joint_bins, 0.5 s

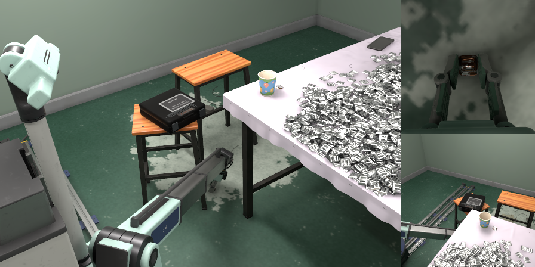R joints -39 68 276 284 21 -73 -106, 734 641 19, -25 23 -94, 67 74 0, 27. Torso joints 121. Base. Camera -144 -819 1542, 41 72 -57, 84 -53 -6

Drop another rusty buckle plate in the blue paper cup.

132 134 117 117 130 141 182 60 128 128 128 128
